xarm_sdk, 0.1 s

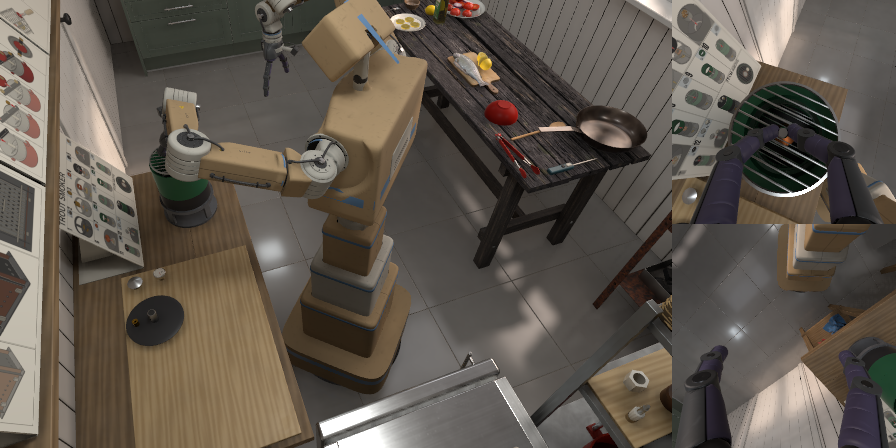R 371 -174 1237, 0 0 -100, 0 100 0, 126, tips 0 -74 146, 0 74 147. L 540 199 1169, 48 -23 -85, -42 -91 0, 7, tips 0 11 145, 0 -12 146. Base. Camera -332 1029 2148, 24 -60 -77, -92 -39 2
right.set_servo_cartesian([370.7, -174.5, 1236.6, -179.8, -0.1, 180.0])
right.set_gripper_position(850)
right.move_thumb(0.0, -74.4, 146.1)
right.move_index(0.0, 73.6, 146.7)
left.set_servo_cartesian([539.9, 198.7, 1168.7, 179.9, -31.9, -25.0])
left.set_gripper_position(45)
left.move_thumb(0.0, 11.2, 145.1)
left.move_index(0.0, -12.2, 145.5)
base.move(0.0, 0.0, 0.0)

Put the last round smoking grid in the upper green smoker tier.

right.set_servo_cartesian([370.7, -174.6, 1236.6, -179.8, -0.1, 180.0])
left.set_servo_cartesian([539.2, 198.6, 1156.3, 179.9, -31.9, -25.0])
left.set_gripper_position(0)
left.move_thumb(0.0, -3.1, 138.5)
left.move_index(0.0, 9.5, 135.1)
base.move(-0.1, 0.0, 0.0)
